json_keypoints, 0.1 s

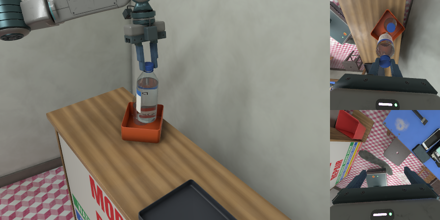R 726 -238 219, 0 0 -100, 0 -100 0, 110. L 532 712 268, 17 -19 -97, 71 70 -1, 30. Camera 741 -41 667, -16 80 -58, 97 23 5
{"right": {"points": [725.8, -237.9, 338.7, 725.8, -173.2, 218.5, 725.7, -303.2, 218.8]}, "left": {"points": [510.6, 734.2, 384.2, 549.5, 729.7, 268.0, 513.8, 694.3, 268.4]}}

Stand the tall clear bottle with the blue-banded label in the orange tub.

{"right": {"points": [725.4, -238.3, 338.8, 725.5, -173.5, 218.7, 725.4, -303.5, 218.9]}, "left": {"points": [511.5, 733.5, 373.3, 539.6, 718.3, 257.2, 525.4, 704.2, 257.3]}}
